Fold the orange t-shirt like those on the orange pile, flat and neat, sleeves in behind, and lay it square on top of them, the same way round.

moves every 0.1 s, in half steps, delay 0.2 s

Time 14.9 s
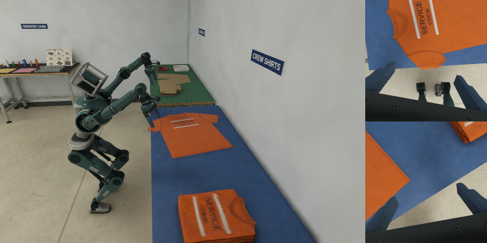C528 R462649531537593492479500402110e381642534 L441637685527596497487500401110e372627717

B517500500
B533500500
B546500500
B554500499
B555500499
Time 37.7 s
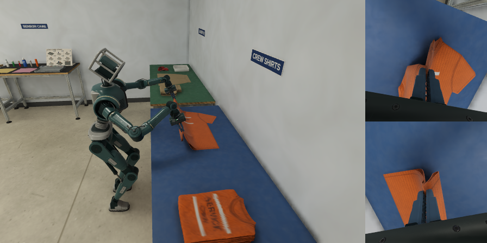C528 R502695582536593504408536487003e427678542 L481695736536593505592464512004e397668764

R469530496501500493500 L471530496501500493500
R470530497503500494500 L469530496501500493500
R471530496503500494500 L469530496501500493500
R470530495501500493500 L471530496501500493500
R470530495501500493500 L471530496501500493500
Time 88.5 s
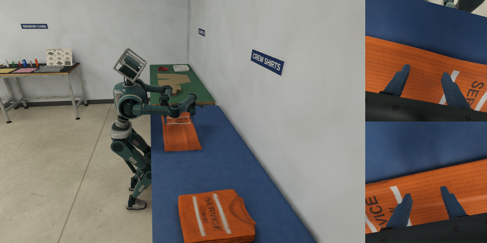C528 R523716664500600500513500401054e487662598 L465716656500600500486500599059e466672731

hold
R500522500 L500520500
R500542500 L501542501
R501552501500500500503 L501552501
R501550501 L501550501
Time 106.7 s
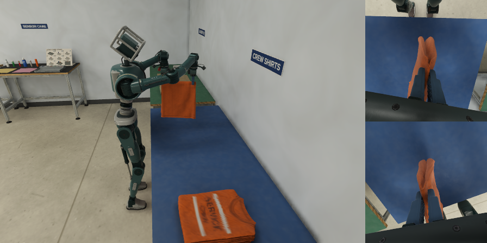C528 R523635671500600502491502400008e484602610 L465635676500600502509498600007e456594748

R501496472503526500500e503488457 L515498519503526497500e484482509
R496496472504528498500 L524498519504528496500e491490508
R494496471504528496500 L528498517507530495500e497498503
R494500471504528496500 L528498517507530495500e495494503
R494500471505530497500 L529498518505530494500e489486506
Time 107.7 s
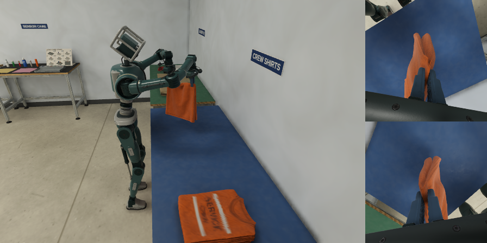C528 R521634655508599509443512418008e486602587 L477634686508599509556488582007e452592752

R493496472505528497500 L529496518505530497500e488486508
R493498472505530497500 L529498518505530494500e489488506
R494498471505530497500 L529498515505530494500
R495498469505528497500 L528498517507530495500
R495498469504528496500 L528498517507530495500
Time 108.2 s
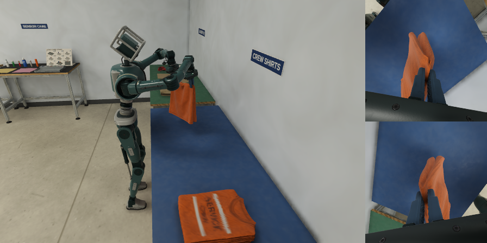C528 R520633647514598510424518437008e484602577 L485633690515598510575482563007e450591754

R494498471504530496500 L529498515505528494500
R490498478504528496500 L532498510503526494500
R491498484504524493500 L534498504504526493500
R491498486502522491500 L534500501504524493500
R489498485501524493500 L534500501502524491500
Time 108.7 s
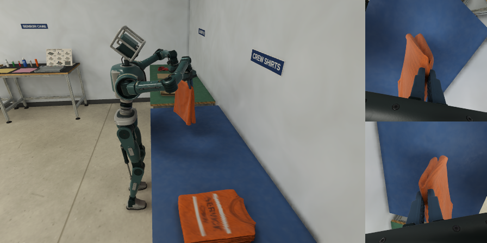C528 R518633640521597510412524459008e482603568 L493633693522597510588476541007e450593756

R488498487501524493500 L534498501502524491500
R488498487502524491500 L534498501502524491500
R489498485502522491500 L534498501502524491500
R489500485503522494500 L533500502502522491500
R494500492501514496500 L521500500503514494500
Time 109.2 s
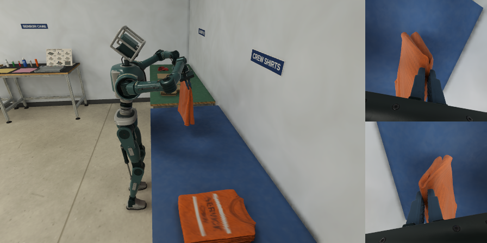C528 R515633637531595506407531480008e480602564 L502633693531595506593469521007e451595756

hold
hold
hold
hold
hold
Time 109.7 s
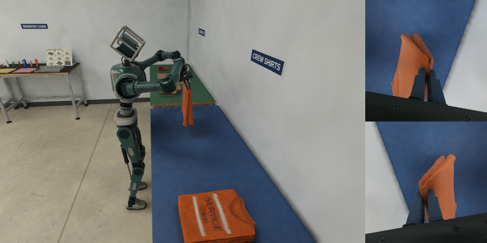C528 R514633635534594504407534488008e479601562 L506633694534594505593466513007e451596756

hold
hold
hold
hold
hold
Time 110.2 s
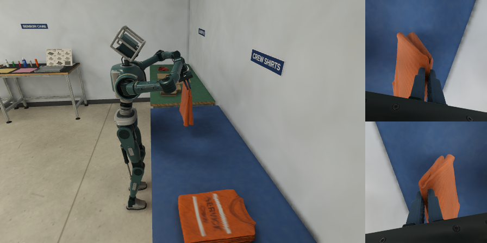C528 R514633635534594504407534487008e480601562 L506633694534594505593466513007e451596756

hold
hold
hold
hold
hold
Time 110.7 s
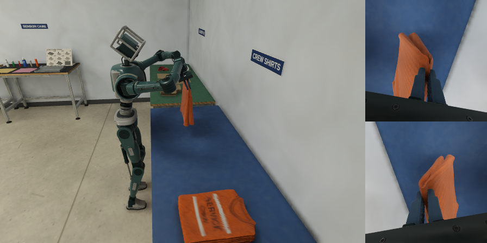C528 R514633635534594504407534487008e480601562 L506633694534594505593466513007e451596756

hold
hold
hold
hold
hold
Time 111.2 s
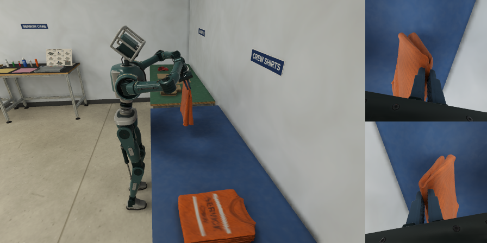C528 R514633635534594504407534487008e480601562 L506633694534594505593466513007e451596756

hold
B500498500
B500496500
B499494500
B499493500
B500491500
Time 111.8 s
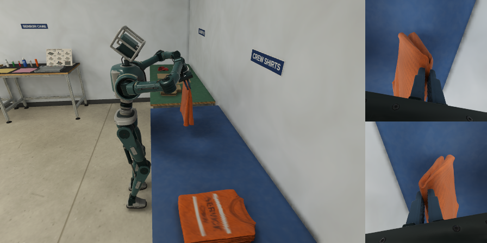C528 R514633634534594504407534487008e480601562 L506633693534594505593466513007e451596755

B500489500
B499488500
B499486500
B499484500
B499482500
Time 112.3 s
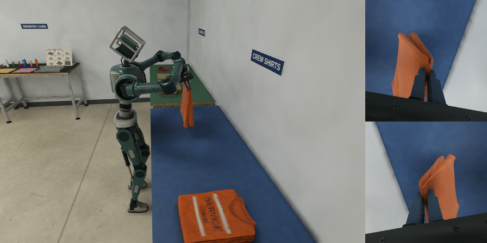C528 R515633629534594504407534487008e480601557 L506633688534594505593466513007e451596750

B499481500
B499479500
B499477500
B499476500
B499475499
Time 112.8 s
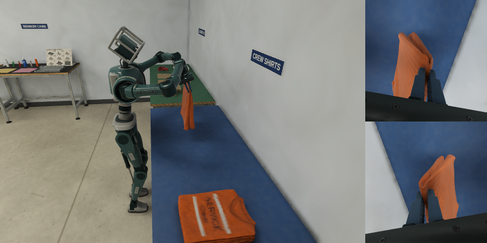C528 R515633619534594504407534487008e481601547 L507633677534594505593466513007e452596740

B499474499
B499472500
B498470500
B498469500
L499498499 B498468500
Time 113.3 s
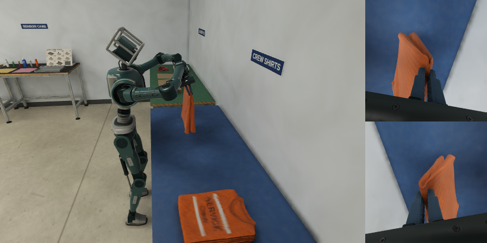C528 R516633604534594504407534487008e482601533 L508633663534594505593466513007e453596727

B499467500
B499466500
B498465500
B498464500
B498463500
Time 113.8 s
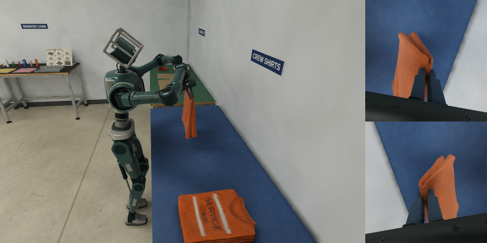C528 R518633587534594504407534487008e483601516 L510633645534594505593466513007e455595709

B498462500
B498461499
B498461499
B498460500
B498460500
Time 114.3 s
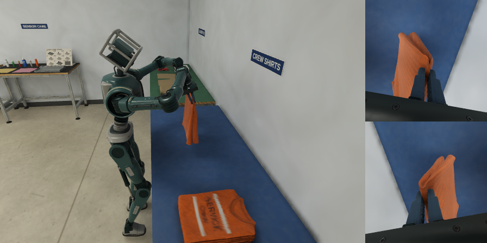C528 R519633566534594504407534488008e485601496 L511633624534594505593466512007e456595689

B498459500
B498459500
B498459500
B498459500
B498458500
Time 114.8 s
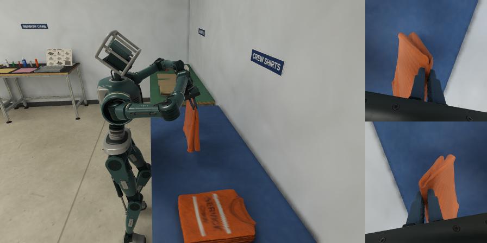C528 R521633544534594504407534488008e486601474 L513633603534594505593466512007e458595667

B498458500
B498458499
B498459499
B498459500
B498459500
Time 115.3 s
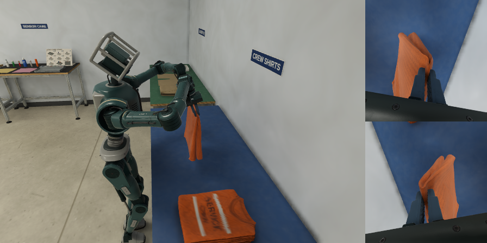C528 R523633522534594504407534488008e488601451 L515633580534594505593466512007e460595645

B498459500
B498460500
B498461500
B498461500
B498461500
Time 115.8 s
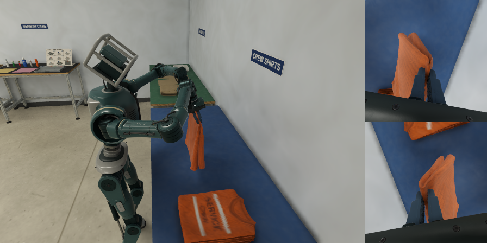C528 R525633502534594504407534488008e490601429 L517633560534594505593466512007e462595623

B498462499
B498463499
B498464500
B499465500
B499466500
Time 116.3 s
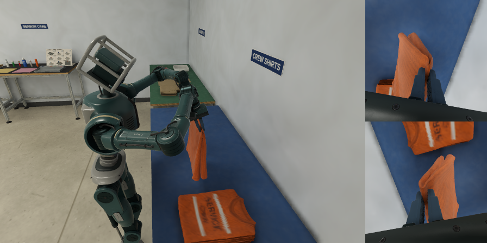C528 R526633479534594504407534488008e491601409 L518633538534594504593466512007e464595602

B498467500
B498468500
B499470500
B499471500
B498472500
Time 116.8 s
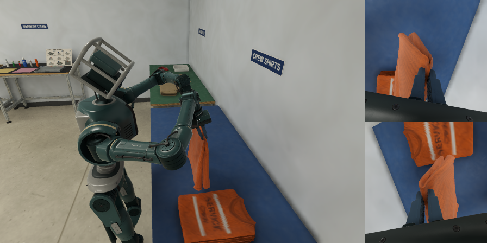C528 R528633462534594504407534488008e493601391 L520632520534594504593466512007e465595584

B498473500
B499475500
B499476499
B499478499
B499480500
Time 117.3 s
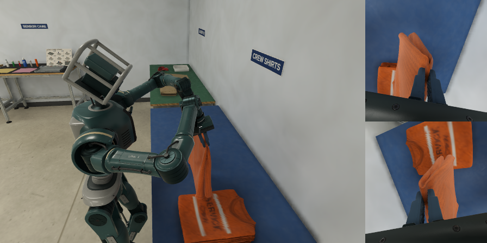C528 R529633447534594504407534488008e494601376 L521632506534594504593466512007e466595570

B499481500
B499482500
B499484500
B500486500
B500488500
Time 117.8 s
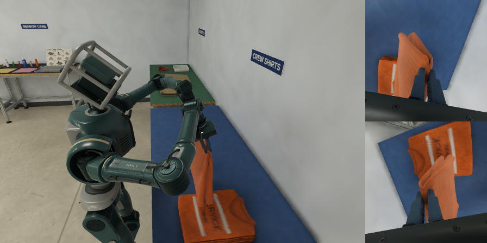C528 R529633437534594504407534488008e494601365 L522633495534594504593466512007e467595559

B500490500
B499492500
B499493500
B500495500
B500496500
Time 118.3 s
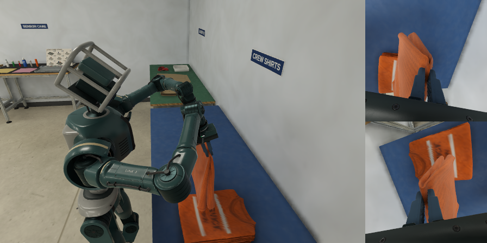C528 R530633431534594504407534488008e495601359 L522633489534594504593466512007e468595553

hold
hold
B500499500
B500498500
B500497500
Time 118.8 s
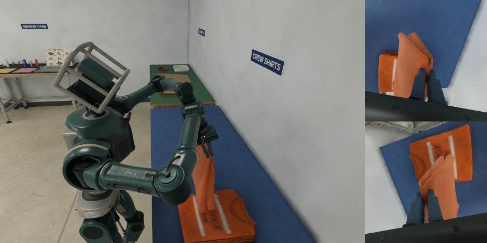C528 R530633430534594504407534488008e495601357 L522632488534594504593466512007e468595551

B500496500
B500495500
B500494500
B499494500
B499493500
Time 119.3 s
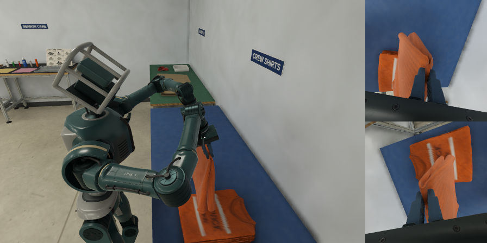C528 R530633428534594504407534488008e495601355 L522633486534594504593466512007e468595549

B500492500
B500491500
B500491500
B499490500
B499490500
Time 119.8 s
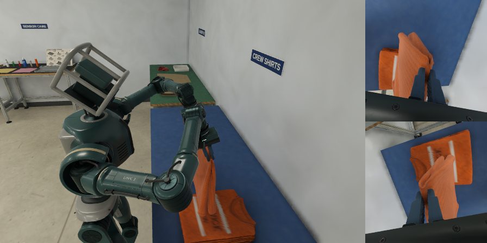C528 R531633424534594504407534488008e496601352 L523633482534594504593466512007e468595545

B499490500
B500490500
B500489500
B500489500
B499489500
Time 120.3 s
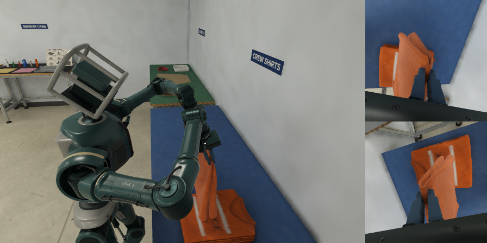C528 R531633418534594504407534488008e496601346 L523633477534594504593466512007e469595540

B499489500
B499489500
B500489500
B500490500
B500491500
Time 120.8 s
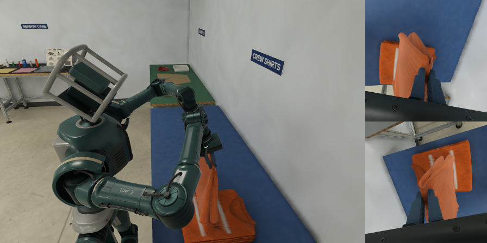C528 R531633413534594504407534488008e496601340 L523632471534594504593466512007e469595534

B499491500
B499491500
B499492500
B500493499
B500493500
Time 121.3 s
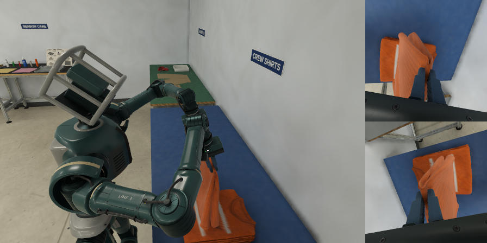C528 R532633407534594504407534488008e497601335 L524632466534594504593466512007e470595529

B500494500
B500495500
B500496500
B500497500
B500498500
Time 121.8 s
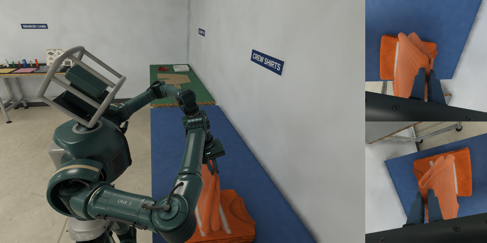C528 R532633404534594504407534488008e497601332 L524632462534594504593466512007e470595525

hold
B500499500
hold
hold
hold
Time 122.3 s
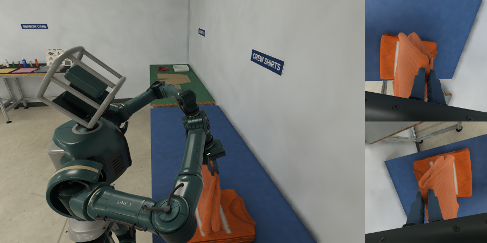C528 R532633403534594504407534488008e497601331 L524633461534594504593466512007e470595524

hold
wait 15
R524494500501500496500 L524494500501500496500
R550488499502498489500 L545488500502498489500
R562486499502498486500 L557488500504498487500
R559486500501498487500 L557486500504500487500
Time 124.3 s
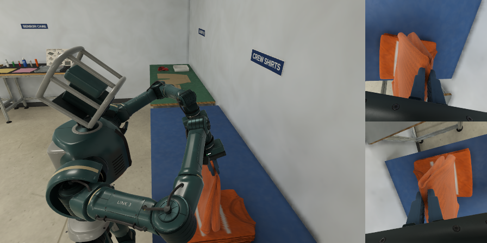C528 R534632403535594504407535488008e497601331 L526632461535593505593465512007e471595524

R558486501502498489500 L555486501501500487500
R559486500504498487500 L557486503502498486500
R565492505502500486500 L563490505502498486500
R570496509502500486500 L568496508502500486500
R570498512502500486500 L572500513502500486500
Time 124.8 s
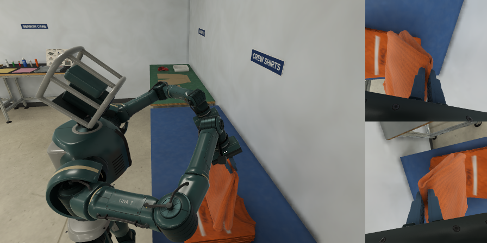C528 R550628403545589507412545487008e498602333 L541629461545589507588454513007e474595519

R571496510502500486500 L572498513502500486500
R571496510502500486500 L572496513503502484500
R571498510502500486500 L572496513503502484500
R573498512502500486500 L572498513502500486500
R572498513502500486500 L572498513502500486500
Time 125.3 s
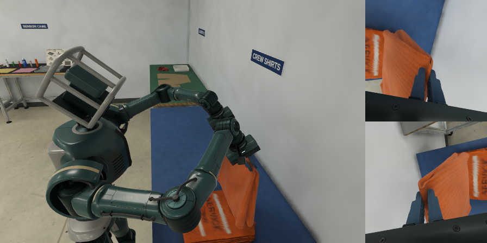C528 R569628406555583508418556488008e501603339 L560628464555583508582444512007e479597513

R570496512503500484500 L573496512503500484500
R569498510503500484500 L570498512503500484500
R563508508502500489500 L561508509502500489500
R554518508501500490500 L553518510501500490500
R550522510501500490500 L550524510502500491500
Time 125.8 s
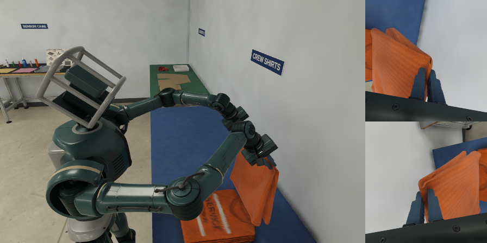C528 R588627408565575510426566489008e503604349 L579627467565575510575434511007e483599505

R546524509502500491500 L546524509502500491500
R530530505 L530528505
R513536501 L514534502
R504536501 L504538501
R503538500 L503540500
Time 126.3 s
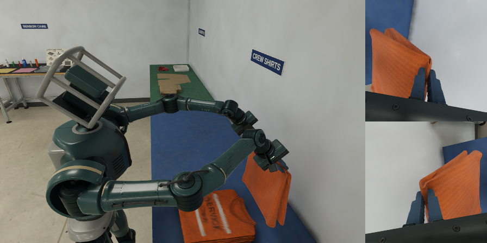C528 R601634410570571511430570489008e505608358 L592634469570571511570430510007e487604498

R504538501 L504538501
R504536498 L504536501
R503522500 L501522501
hold
hold
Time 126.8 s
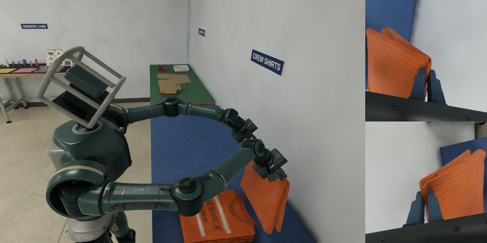C528 R602644411570571511430571490008e505613358 L593644469570571510570429510006e488609498

L500498500
hold
R500500500
hold
hold
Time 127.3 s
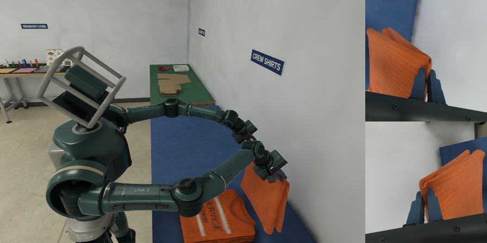C528 R602645411570571511430571490008e505614358 L593645469570571511570429510006e488610498

hold
hold
hold
hold
hold
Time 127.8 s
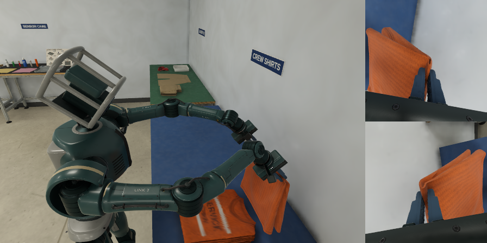C528 R602645411570571511430571490008e505614358 L593645469570571511570429510006e488610498

hold
hold
hold
hold
hold
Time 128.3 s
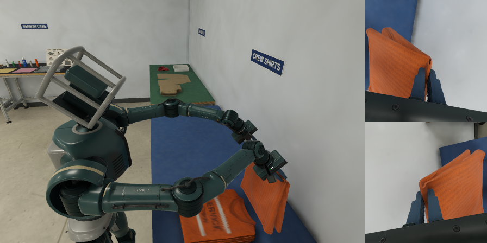C528 R602645411570571511430571490008e505614358 L593645469570571511570429510006e488610498

hold
R493512499499500501500 L493512499500500500500
R486524498 L486524498500500503500
R483530495499500504500 L483530498499500504500
R481526497500500506500 L481526497499500504500
R473520494499500507500 L471520496500500506500
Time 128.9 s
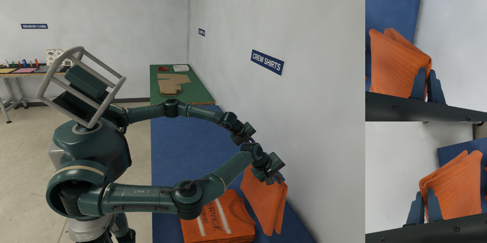C528 R600648410569572510429570489008e505615357 L591648469569572510571431511007e487611499

R463514494499500507500 L463514496499500507500
R457510494498500509500 L460510494498500509500
R457510494499500510500 L457510494499500510500
R454514491499500510500 L454514491499500510500
R449518492498500511500 L449518492498500511500
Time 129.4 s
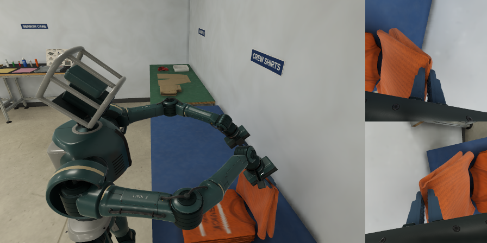C528 R591653409564576510424564488008e505616350 L583653467564576509575435511007e486612505

R446520492498500511500 L446520492498500511500e490496523
R447522493498500511500 L447522493498500511500e488492522
R453526493499500510500 L454524491499500510500e490498518
R461530492499502510500 L460530494499500510500
R466530493499502507500 L464532495499500507500
